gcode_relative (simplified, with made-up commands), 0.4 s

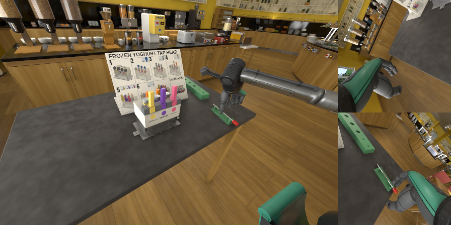R 461 -486 114, -2 -6 -100, 39 -92 5, 51, tips 15 14 124, 24 80 125, 6 80 125, -10 40 66, -21 39 60. L 394 366 217, 10 24 -97, -95 32 -2, 38, tips 15 -20 124, 24 -73 125, 6 -73 126, -10 -40 66, -21 -39 59. Base. Head -26 30. Camera 149 -39 433, 70 -37 -61, -43 -90 7

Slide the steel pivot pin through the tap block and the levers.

T1 G91 G1 X-17.6 Y-45.6 Z-29.3 A2.5 B-1.2 C-15.7 S50.8
